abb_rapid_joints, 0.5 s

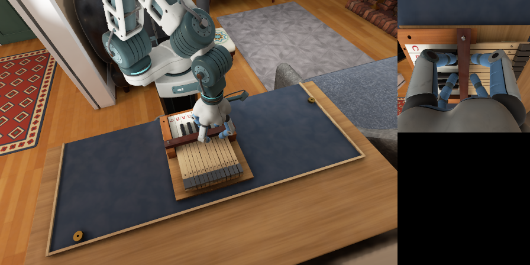R joints 64 -98 17 119 0 44 81, 409 41 91, 0 0 -100, 69 -72 0, 51, tips 0 -35 157, 35 0 157, 0 35 157, -35 0 157. Torso joints 541. Base. Camera 751 -75 621, -55 11 -83, 29 96 -6
MoveAbsJ [63.9,-98.3,16.7,119.1,-0.2,44.3,80.7], vmax, fine, tool0;
g_MoveTo 51.3;
Set_thumb [0.0,-35.1,156.8];
Set_index [35.0,0.0,157.3];
Set_middle [0.0,35.2,156.9];
Set_ring [-34.7,0.0,157.2];
Set_torso [540.7];
Set_base [0.0,0.0,0.0];

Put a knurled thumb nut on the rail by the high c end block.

MoveAbsJ [64.9,-94.5,9.9,116.7,-0.3,53.5,76.0], vmax, fine, tool0;
g_MoveTo 43.2;
Set_thumb [0.0,-30.1,157.5];
Set_index [30.0,0.0,157.3];
Set_middle [0.0,31.3,156.9];
Set_ring [-30.9,0.0,157.3];
